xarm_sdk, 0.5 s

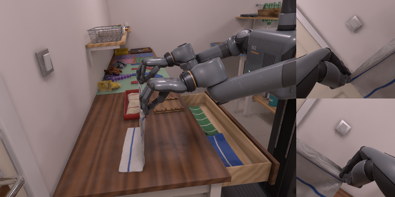R 640 -20 1055, 57 1 -82, 82 2 57, 0, tips 13 42 123, 23 45 123, 6 52 127, -13 47 121. L 631 242 1054, 56 2 -83, -83 -3 -56, 0, tips 16 -43 123, 24 -51 125, 6 -49 124, -13 -48 121. Base. Camera 632 783 1325, -1 -91 -41, -100 5 -8
right.set_servo_cartesian([640.4, -20.3, 1054.6, 145.6, 0.0, 91.2])
right.set_gripper_position(0)
right.move_thumb(13.1, 42.3, 123.3)
right.move_index(23.3, 45.2, 123.1)
right.move_middle(5.6, 52.3, 127.0)
right.move_ring(-12.6, 47.3, 120.9)
left.set_servo_cartesian([630.7, 241.9, 1053.7, -145.9, 0.0, -88.0])
left.set_gripper_position(0)
left.move_thumb(15.9, -43.0, 123.3)
left.move_index(23.8, -50.6, 125.0)
left.move_middle(5.6, -48.5, 123.9)
left.move_ring(-12.6, -47.6, 121.2)
base.move(0.0, 0.0, 0.0)

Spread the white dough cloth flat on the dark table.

right.set_servo_cartesian([615.0, -20.7, 1029.5, 146.0, 0.5, 91.3])
right.move_thumb(20.7, 71.2, 109.1)
right.move_index(22.3, 32.2, 116.9)
right.move_middle(5.6, 38.5, 119.8)
right.move_ring(-13.0, 47.2, 120.9)
left.set_servo_cartesian([605.4, 240.8, 1028.5, -146.5, 0.0, -88.4])
left.move_thumb(21.1, -70.8, 109.4)
left.move_index(21.9, -31.7, 116.3)
left.move_middle(5.6, -40.6, 119.3)
left.move_ring(-13.1, -47.5, 121.3)
